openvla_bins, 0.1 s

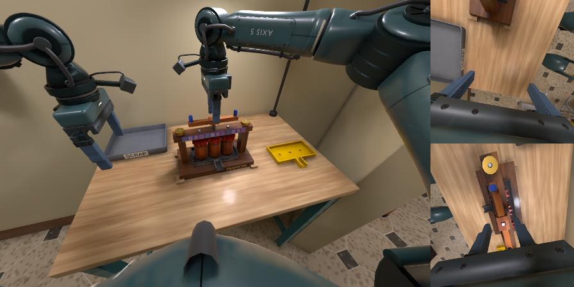R -5 -91 443, 0 75 66, -25 -64 73, 46. L -250 6 349, 1 75 66, 25 64 -72, 110. Base. Head -4 42. Camera 439, 0 -75 -67

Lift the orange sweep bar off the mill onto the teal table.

128 131 132 128 128 128 107 128 128 128 128 128 128 255 128 128 128 128 128
